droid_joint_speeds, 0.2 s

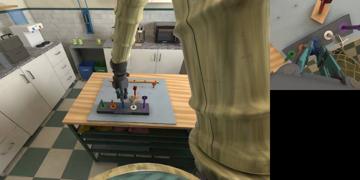R joints 152 -4 6 120 2 -31 76, 625 -150 143, 0 0 -100, -94 -35 0, 23. Torso joints 679. Base. Head -23 41. Camera 127 -32 636, 70 -29 -66, -38 -92 0

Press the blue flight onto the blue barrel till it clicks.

[0.08, 0.00, 0.01, 0.00, 0.01, -0.07, 0.00, 1.00, 0.000, 0.000, 0.000, 0.00, 0.00, 0.00]
